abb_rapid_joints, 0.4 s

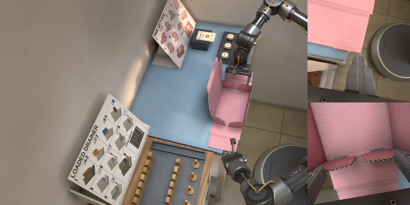R joints 104 33 -116 109 -58 7 -104, 499 -193 926, 1 18 -98, 100 -1 1, 109. L joints 95 53 -125 116 -33 7 -122, 435 226 864, -1 -54 -84, -100 2 0, 0. Torso joints 736. Base. Camera 440 916 2382, 27 -49 -83, -94 -30 -13
T_ROB_R: MoveAbsJ [103.8,32.8,-116.2,109.4,-58.4,7.3,-103.6], vmax, fine, tool0;
T_ROB_R: g_MoveTo 109.1;
T_ROB_L: MoveAbsJ [94.8,52.6,-124.9,116.1,-32.5,7.0,-121.9], vmax, fine, tool0;
T_ROB_L: g_MoveTo 0.0;
Set_torso [735.5];
Set_base [0.0,0.0,0.0];

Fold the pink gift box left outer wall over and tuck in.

T_ROB_R: MoveAbsJ [103.0,32.7,-116.7,109.3,-58.1,6.4,-103.9], vmax, fine, tool0;
T_ROB_R: g_MoveTo 110.0;
T_ROB_L: MoveAbsJ [91.6,49.1,-123.5,115.3,-31.4,4.0,-120.5], vmax, fine, tool0;
Set_base [-0.1,0.0,0.0];
